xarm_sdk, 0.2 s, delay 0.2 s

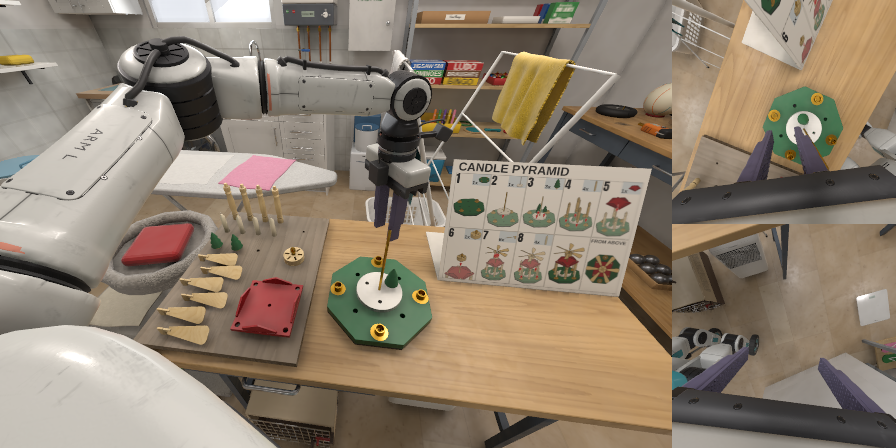R 222 -458 132, 0 0 -100, 1 -100 0, 128. L 548 164 171, 2 -2 -100, -55 -83 0, 39. Base. Head 31 39. Camera 143 44 511, 66 40 -63, 52 -85 0
right.set_servo_cartesian([221.9, -458.5, 132.4, -179.8, 0.0, 0.5])
right.set_gripper_position(850)
left.set_servo_cartesian([547.8, 163.8, 170.8, 179.8, -1.4, -33.4])
left.set_gripper_position(258)
base.move(0.0, 0.0, 0.0)
head.move(31.4, 39.0)

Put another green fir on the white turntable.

right.set_servo_cartesian([222.0, -458.3, 132.6, -179.8, -0.1, 0.5])
left.set_servo_cartesian([569.0, 278.2, 176.4, 180.1, -7.8, -29.1])
head.move(31.2, 38.9)
